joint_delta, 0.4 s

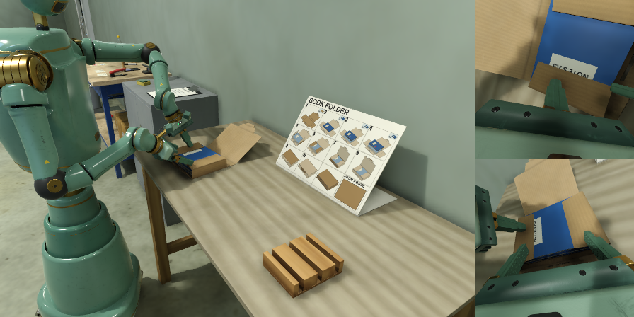R joints 7 18 -29 116 33 -61 -151, 463 -70 66, 69 47 -55, 46 -87 -18, 110. L joints 93 16 -121 98 75 -68 -122, 495 53 56, 40 -3 -92, -79 -51 -33, 0. Torso joints 388. Base. Camera 482 -1236 592, 15 89 -43, 99 -17 -1

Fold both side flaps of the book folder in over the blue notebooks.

R500499498497503500502500 L499503499503497502501500 B500500500
